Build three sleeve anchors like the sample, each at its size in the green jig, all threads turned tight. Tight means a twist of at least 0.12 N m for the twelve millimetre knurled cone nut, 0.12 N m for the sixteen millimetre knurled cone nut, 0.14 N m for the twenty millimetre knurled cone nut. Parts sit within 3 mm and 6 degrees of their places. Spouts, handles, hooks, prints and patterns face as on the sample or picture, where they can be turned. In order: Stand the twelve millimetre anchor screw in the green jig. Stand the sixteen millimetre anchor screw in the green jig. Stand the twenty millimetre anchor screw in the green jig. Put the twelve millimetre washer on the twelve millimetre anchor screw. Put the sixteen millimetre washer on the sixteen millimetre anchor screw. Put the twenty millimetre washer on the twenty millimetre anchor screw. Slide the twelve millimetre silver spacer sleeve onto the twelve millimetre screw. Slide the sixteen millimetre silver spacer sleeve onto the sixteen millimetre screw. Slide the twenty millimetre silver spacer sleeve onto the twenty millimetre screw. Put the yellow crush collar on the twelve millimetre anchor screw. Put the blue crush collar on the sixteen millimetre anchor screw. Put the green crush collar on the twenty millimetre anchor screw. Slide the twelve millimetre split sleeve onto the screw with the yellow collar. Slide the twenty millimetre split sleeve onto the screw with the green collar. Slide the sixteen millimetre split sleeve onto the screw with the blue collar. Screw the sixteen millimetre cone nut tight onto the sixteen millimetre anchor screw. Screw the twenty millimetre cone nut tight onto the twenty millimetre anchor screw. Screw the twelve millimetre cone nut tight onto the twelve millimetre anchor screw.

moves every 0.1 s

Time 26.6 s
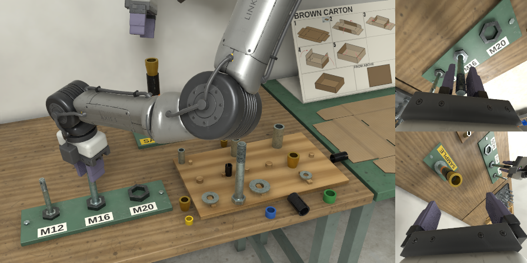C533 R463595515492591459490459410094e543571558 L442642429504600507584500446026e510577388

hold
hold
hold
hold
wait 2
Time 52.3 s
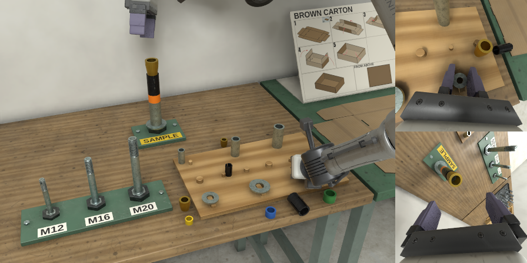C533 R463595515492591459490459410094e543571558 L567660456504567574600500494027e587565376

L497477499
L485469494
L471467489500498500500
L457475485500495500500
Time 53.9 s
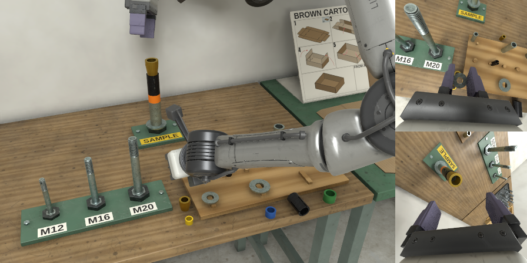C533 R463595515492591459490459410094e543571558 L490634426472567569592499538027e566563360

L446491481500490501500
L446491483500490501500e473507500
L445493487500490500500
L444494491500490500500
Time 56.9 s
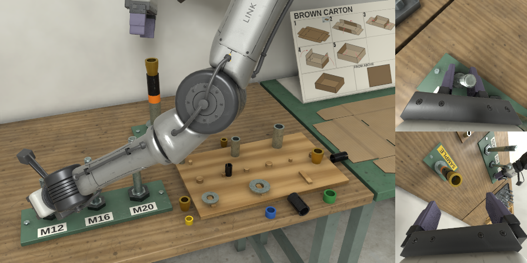C533 R463595515492591459490459410094e543571558 L415658423446566552569500572027e506578399

L500504499
hold
hold
L499501498
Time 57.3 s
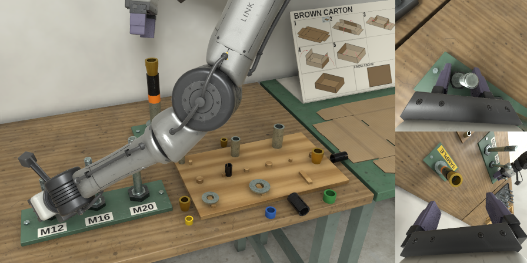C533 R463595515492591459490459410094e543571558 L415659423446566552569500572040e505578400

hold
hold
L505494492
L512485486
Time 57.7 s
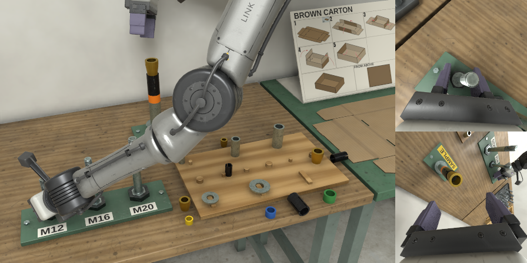C533 R463595515492591459490459410094e543572558 L416658422446566552569500572041e507579398

L521475479e537501459
L528469478e543496452
L538471482
L546478490500500500513
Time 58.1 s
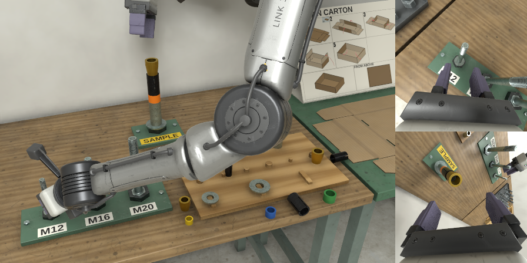C533 R463595514492591459490458410094e543571558 L428647413446567551569500573041e525578380

L551489502
L552497511
L552502515
L552504516
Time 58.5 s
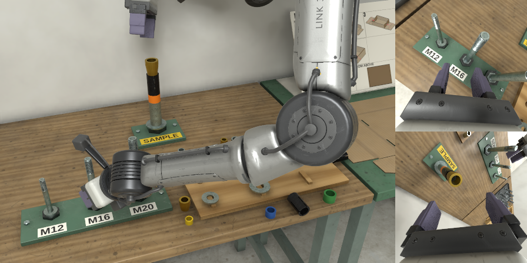C533 R463595515492591459490458410094e543571558 L450644417446567551569501573051e546577374

L552505516
L552505516
L552505516
L551504516
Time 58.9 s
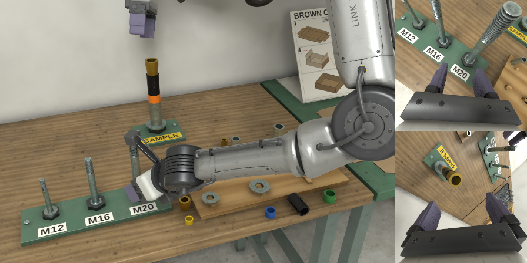C533 R463595515492591459490458410094e543571558 L473646423446567551569500573054e565575377

L551504516
L551504516
L551505516e533487504
L548506515
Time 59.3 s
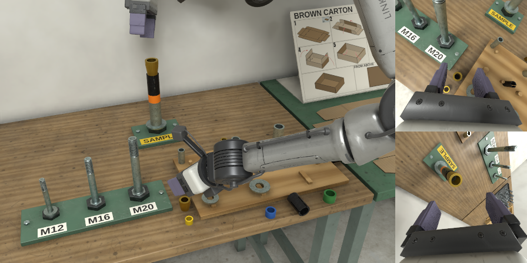C533 R463595515492591459490459410094e543571558 L495648431446567551569500573054e582571380

L533510510
L518514505
L506510502
L502504500
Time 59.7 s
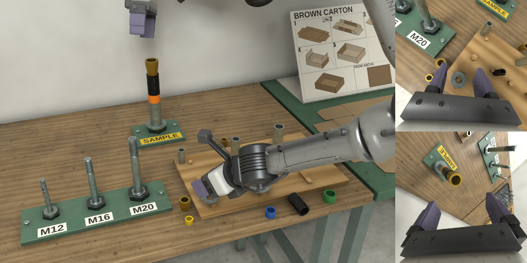C533 R463595515492591459490459410094e543571558 L505652433446567551569501573054e584569379

hold
hold
L500508501
L501515502
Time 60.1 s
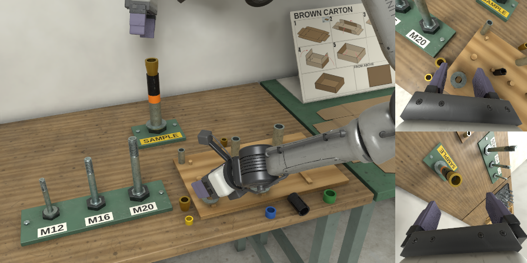C533 R463595515492591459490459410094e543571558 L505654434446567551569500573054e583569379

L500517501
L500516500
L500510499
hold
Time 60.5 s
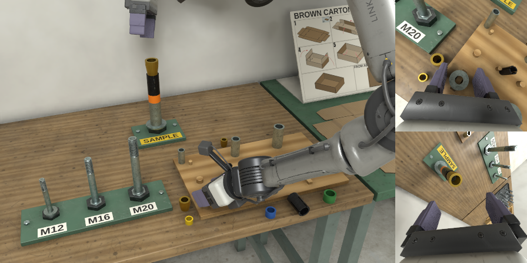C533 R463595515492591459490459410094e543571558 L505660434446567551569500573054e574571375

hold
L500500500500500499476
L500500500
hold
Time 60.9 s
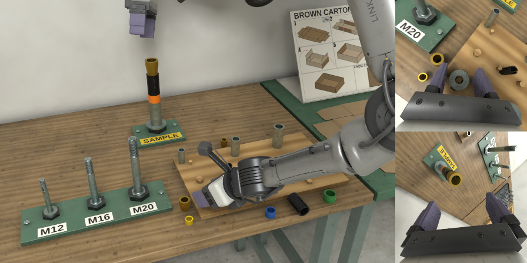C533 R463595515492591459490459410094e543571558 L505660434446567551569500573054e575571375

L500501500
hold
hold
hold
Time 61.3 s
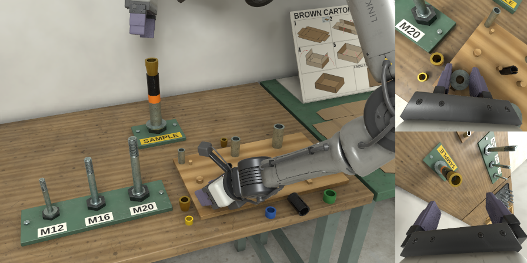C533 R463595515492591459490459410094e543571558 L505661434446567551569500573036e575571375

hold
L500500500500500500492
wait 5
L497488499
L492477497
L480474489
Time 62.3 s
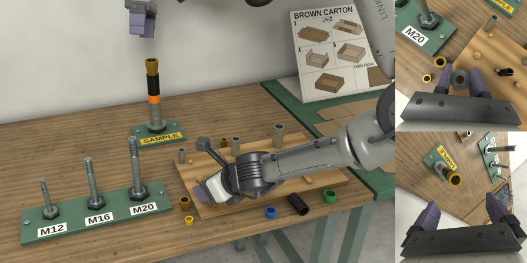C533 R463595515492591459490459410094e543571558 L504656433447567551569500573036e581570379

L464475482
L454475478
L453476479e476503487
L452477484e473505488
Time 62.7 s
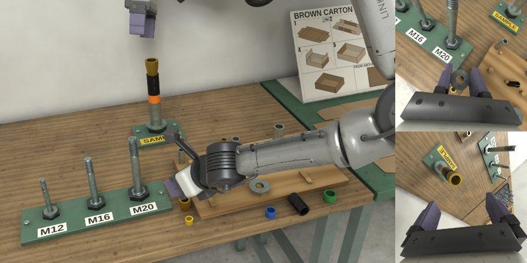C533 R463595515492591459490459410094e543571558 L486645425447567551569500573036e576571376

L451476488e472508494
L450476495
L450476502
L450476509500500501500
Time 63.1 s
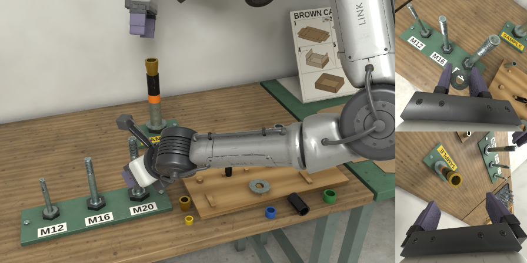C533 R463595515492591459490459410094e543572558 L465635422446567551569500573036e563575376

L452477514
L453478517
L456480518e461509513
L467491514
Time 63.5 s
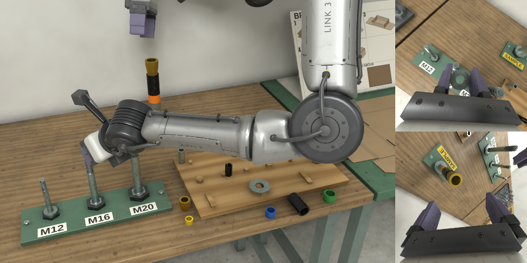C533 R463595515492591459490459410094e543572558 L447626428446567551569500572036e546580382

L480503508
L492506504
hold
hold
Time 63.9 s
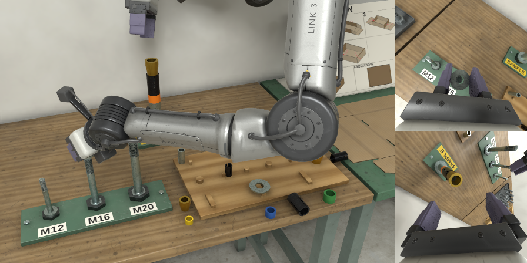C533 R463595515492591459490459410094e543572558 L439626431446567551569500572036e541581384

hold
hold
L500505500
L500510499
L500512500500500499500
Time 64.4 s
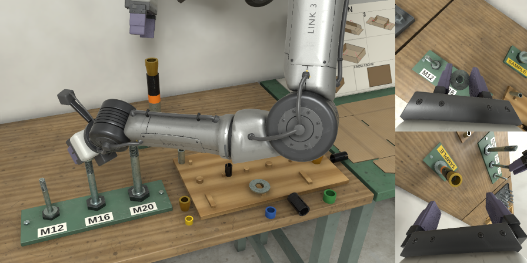C533 R463595515492591459490459410094e543572558 L439628431446567551569500572036e541582384

L501513500
L500520500
L500529500
L500533500
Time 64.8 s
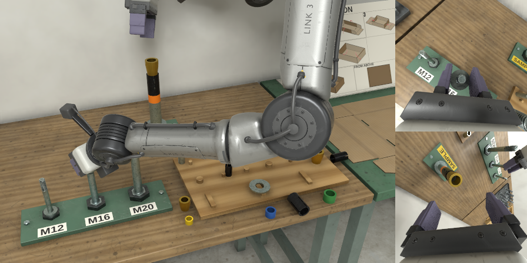C533 R463595515492591459490459410094e543572558 L439637431447567551569500572036e539582386

L500534500
L501536500
L500535500
L500529499e487501506
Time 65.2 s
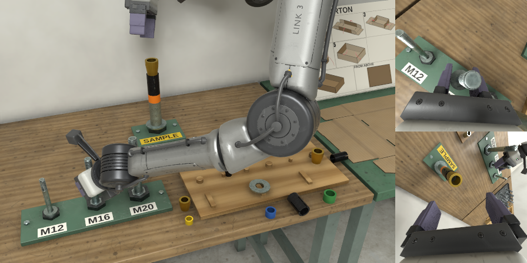C533 R463595515492591459490459410094e543572558 L439653431447567551569500572036e534583390

L500521499500500500515e489500505
L500512499e494500504
Le498500502
L500501500
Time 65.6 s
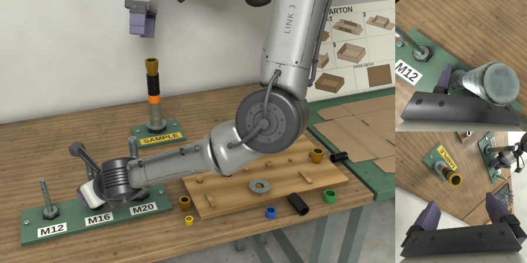C533 R463595515492591459490459410094e543571558 L439658431446567551569500572042e531583392

hold
hold
hold
hold
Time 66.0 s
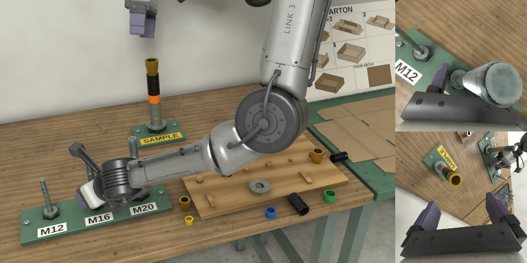C533 R463595515492591459490459410094e543571558 L439659431447567551569500572051e531583392

L506493495
L512485488
L520476480
L527471478
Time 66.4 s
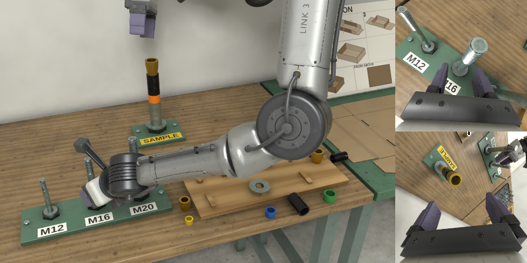C533 R463595515492591459490458410094e543571558 L445651425447567551569500572051e538582385

L535472482
L542477489500501501513
L547487500502503502500
L550497509503505502500
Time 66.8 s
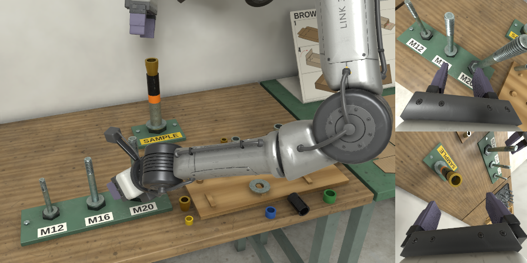C533 R463595515492591459490458410094e543571558 L464643422447566553571500570051e556577376

L551502514503507503500e530486487
L551503516504507503500e526485487
L551504515504507503500e525486490
L550504516503507503500e525488494
